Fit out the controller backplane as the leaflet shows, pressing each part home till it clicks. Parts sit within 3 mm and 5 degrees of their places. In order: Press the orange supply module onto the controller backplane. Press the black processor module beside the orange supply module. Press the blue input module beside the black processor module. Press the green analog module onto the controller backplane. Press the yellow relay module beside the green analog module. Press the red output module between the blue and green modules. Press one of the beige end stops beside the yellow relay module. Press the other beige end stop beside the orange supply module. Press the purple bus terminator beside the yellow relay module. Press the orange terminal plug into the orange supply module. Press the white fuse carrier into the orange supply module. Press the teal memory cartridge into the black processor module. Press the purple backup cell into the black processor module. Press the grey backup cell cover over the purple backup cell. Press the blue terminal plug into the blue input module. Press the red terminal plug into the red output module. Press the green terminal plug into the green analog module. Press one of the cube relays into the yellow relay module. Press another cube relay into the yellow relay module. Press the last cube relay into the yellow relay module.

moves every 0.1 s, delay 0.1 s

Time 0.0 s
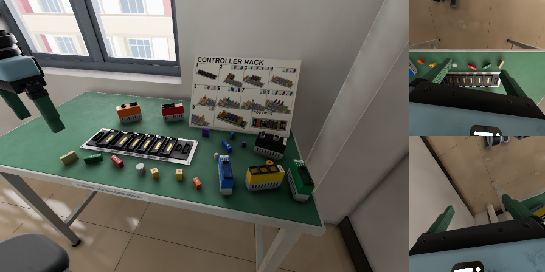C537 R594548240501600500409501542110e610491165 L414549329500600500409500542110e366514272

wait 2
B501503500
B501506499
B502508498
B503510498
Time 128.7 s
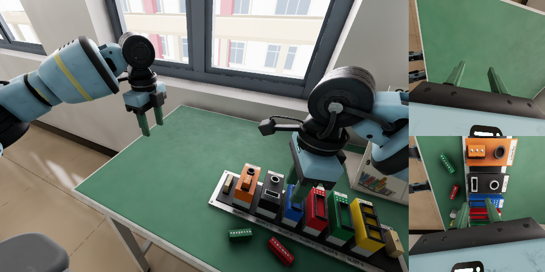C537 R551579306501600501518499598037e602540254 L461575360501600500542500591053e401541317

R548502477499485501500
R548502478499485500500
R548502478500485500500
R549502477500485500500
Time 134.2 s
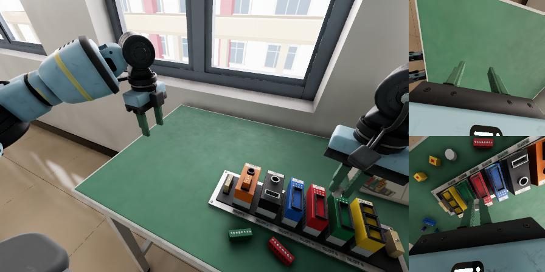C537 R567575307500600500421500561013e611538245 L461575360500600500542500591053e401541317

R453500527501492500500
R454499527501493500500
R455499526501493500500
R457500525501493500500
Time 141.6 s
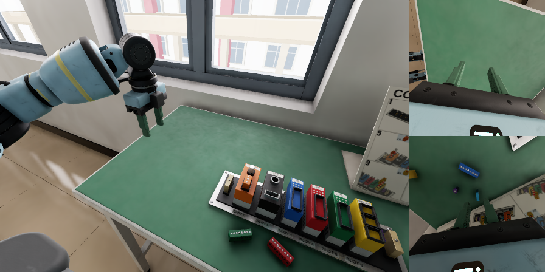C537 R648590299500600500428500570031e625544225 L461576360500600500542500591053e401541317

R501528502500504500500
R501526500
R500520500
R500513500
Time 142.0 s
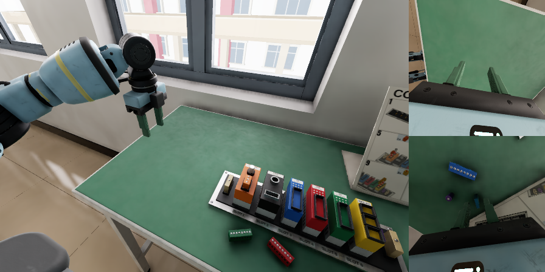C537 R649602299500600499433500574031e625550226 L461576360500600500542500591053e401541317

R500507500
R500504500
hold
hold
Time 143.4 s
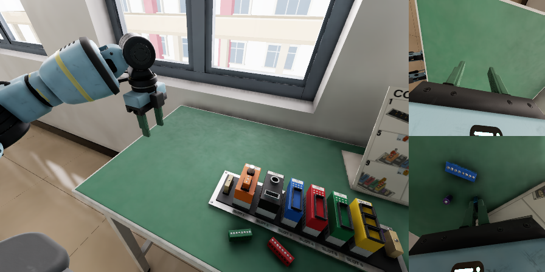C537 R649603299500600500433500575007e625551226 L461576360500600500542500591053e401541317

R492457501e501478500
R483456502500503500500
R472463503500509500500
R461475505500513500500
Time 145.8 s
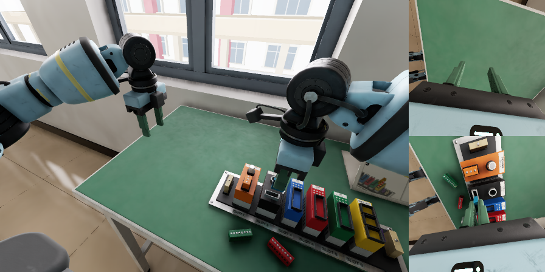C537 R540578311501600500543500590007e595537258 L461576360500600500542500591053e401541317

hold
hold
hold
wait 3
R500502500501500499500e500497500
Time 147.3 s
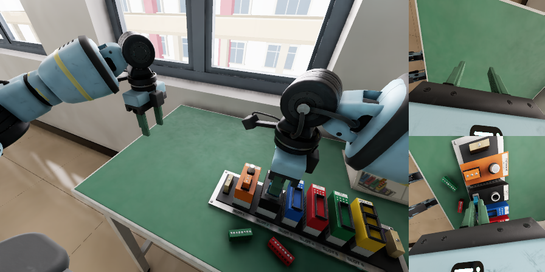C537 R540581310501600501544499590007e596537258 L461575360500600500542500591053e401541317

R500507500
R500509500
R501510500
R501511499
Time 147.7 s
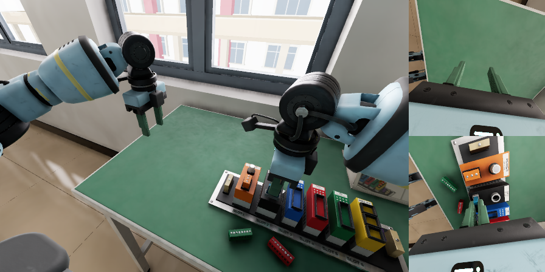C537 R540582311501600501544499590007e596539258 L461575360501600500542500591053e401541317

R501509499
R501511499
R501512500
hold
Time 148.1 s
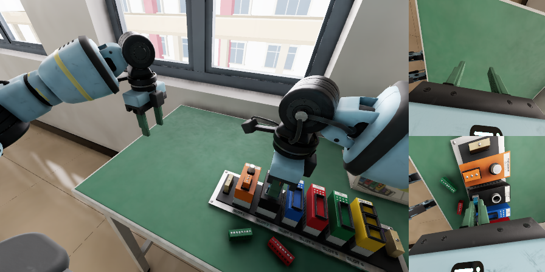C537 R540583311500600502544498590007e596539258 L461575360501600500542500591053e401541317

hold
R501507499
R501502499499500499510
R501501499
hold
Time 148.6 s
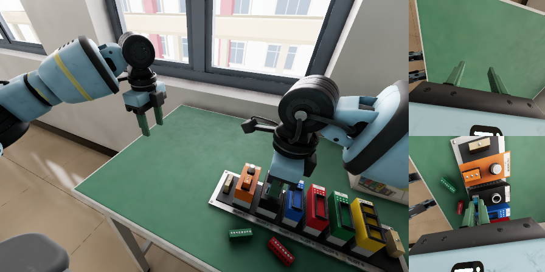C537 R540583310501600501544499590015e596539258 L461575360500600500542500591053e401541317

hold
R500498500
R500489501
R503480500500500500519
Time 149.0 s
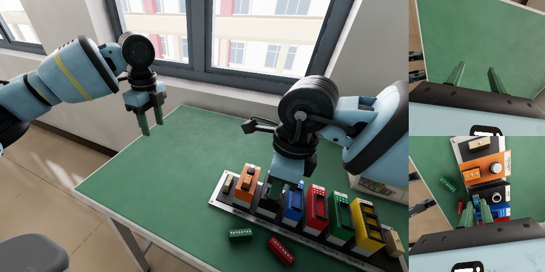C537 R540582310501600500544499590017e596539258 L461575360500600500542500591053e401541317

R514482497500499500500
R528490494500498500500
R541496491500497500500
R549499489500497501500
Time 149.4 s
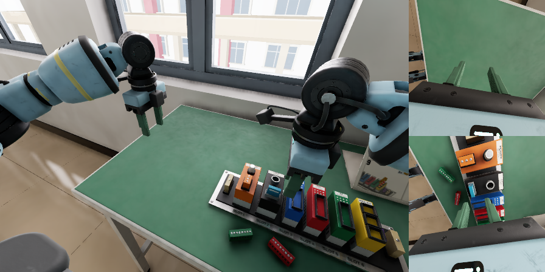C537 R548576308501600501542499591036e600536255 L461575360501600500542500591053e401541317

R552500488500497501500
R553500488499496500500
R552501488499496499500
R552501488500497500500e523500471
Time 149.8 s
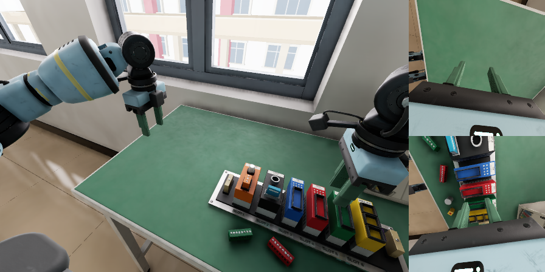C537 R571576303501600500537499593036e613537243 L461575360501600500542500591053e401541317

R552500488500497500500
R553499488500496500500
R552501489500496500500
R552500489500497499500
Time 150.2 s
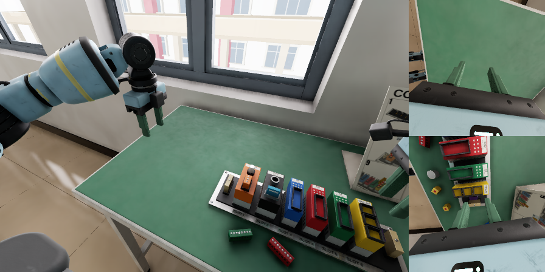C537 R594576298500600500531500595036e623539230 L461575360500600500542500591053e401541317

R552500488500497499500
R552500488500497500500
R553500488500497500500
R552500489500496499500
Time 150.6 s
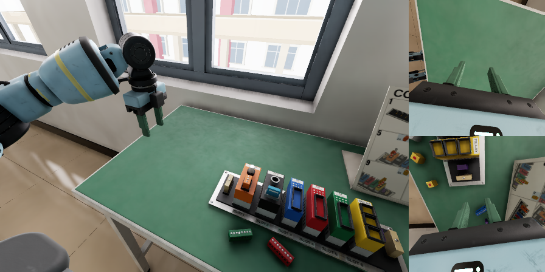C537 R620576292500600501526500596036e629540217 L461575360501600500542500591053e401541317

R552500489500496499500
R552501488500497500500e504496489
R551505488500497500500
R547509489500496499500
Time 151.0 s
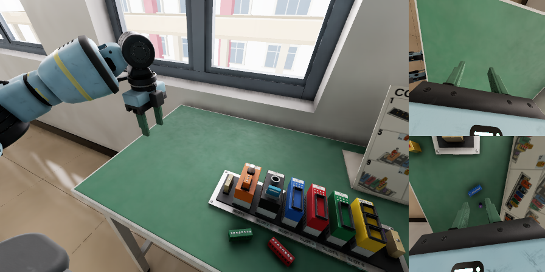C537 R640576287500600500522500598036e630538212 L461575359500600500542500591053e401541317

R533514493
R518517496
R508514499
R503508500
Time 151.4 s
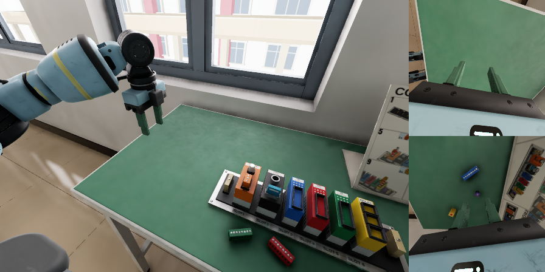C537 R653582284500600500519500598036e631540211 L461574359500600500542500591053e401541317

R499504500
hold
R500500500
hold
hold
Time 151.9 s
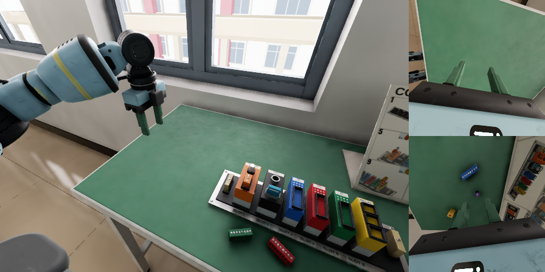C537 R653583284500600500519500598036e631541211 L461574359500600500542500591053e401541317

hold
R501511500
R503523499
R504532498
R503534499
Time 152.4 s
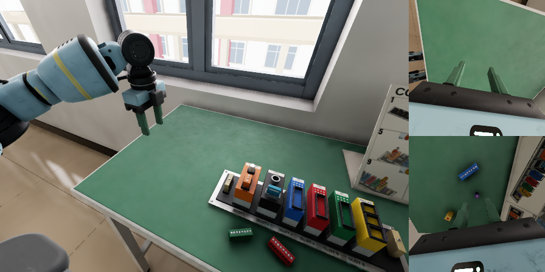C537 R654590284500600500519500598036e631543210 L461574359500600500542500591053e401541317

R501531499
R500523499
R500514500500500500500
R500508500
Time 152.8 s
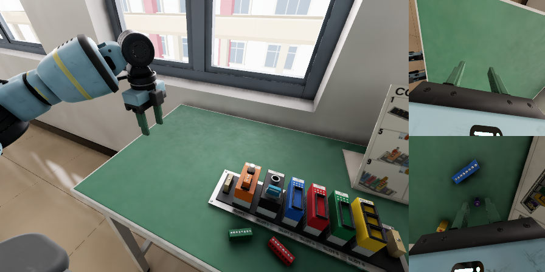C537 R654602284500600500519500598036e631549210 L461574359500600500542500591053e401541317

R500504500
hold
hold
hold
R500500500500500500464
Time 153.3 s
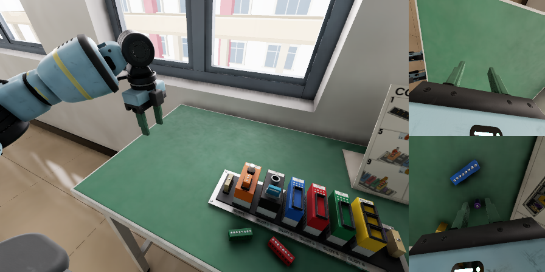C537 R654603284500600500519500598036e631549210 L461574359500600500542500591053e401541317

hold
hold
hold
hold
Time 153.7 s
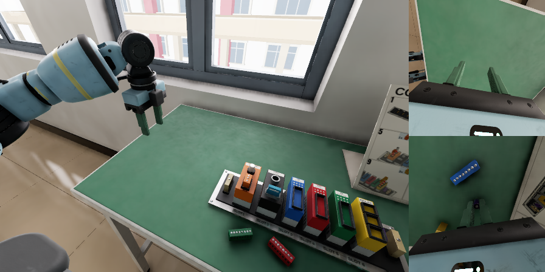C537 R654603284500600500519500598013e631549210 L461574359500600500542500591053e401541317

hold
R500493500
R500482500
R498469501
R494458503
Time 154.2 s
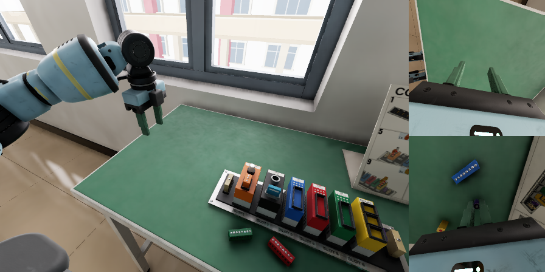C537 R654600284500600500519500598013e631548210 L461574359500600500542500591053e401541317

R486456506500497500500
R476463509500492500500
R466474512499487500500
R458485514499484501500e496492510
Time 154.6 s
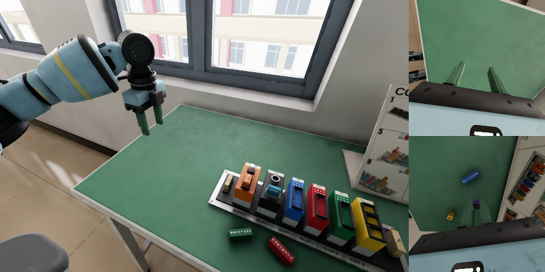C537 R648582286500600501513499599013e631542211 L461574359500600500542500591053e401541317

R453493515500483501500e496494512
R450496516500483501500
R449498516500483500500
R449498517500483500500
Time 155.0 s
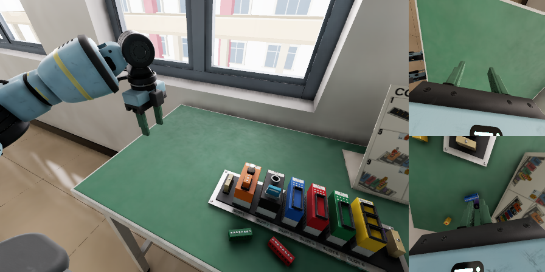C537 R628578292500600500488500599013e629539217 L461574360500600500542500591053e401541317

R449498517500483501500
R449497517500482501500
R450498517500482501500
R450498517500483500500e484496526
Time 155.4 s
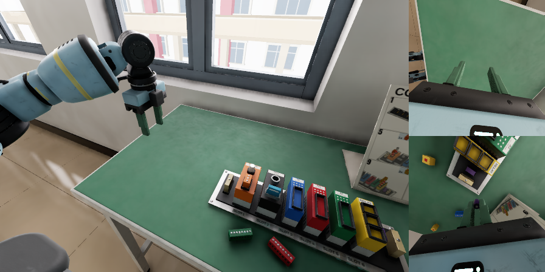C537 R606577300500600500462500593013e624539227 L461574360500600500542500591053e401541317

R450498516500483500500e482493526
R449497516500483501500
R449497517501483501500
R449499517500483500500
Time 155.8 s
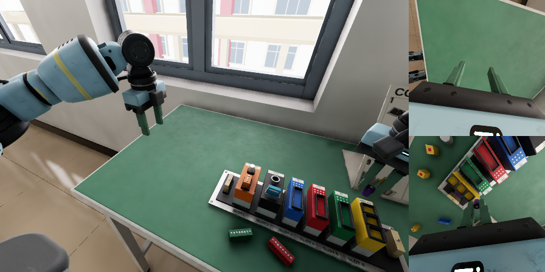C537 R584576307500600500439500579013e616537239 L461574360501600500542500591053e401541317

R450498517500483500500
R451498516501483500500
R454498515501483500500
R460500513500483501500
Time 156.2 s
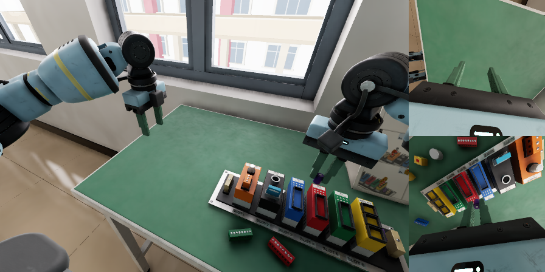C537 R561575315500600500421500561013e603537252 L461575360500600500542500591053e401541317

R468502511500486501500
R475505508500492500500
R484506505
R492506503
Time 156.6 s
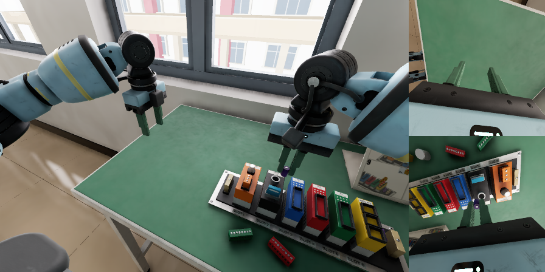C537 R547576320500600500410500544013e593537260 L461575360500600500542500591053e401541317

R498504501
hold
R500500500
hold
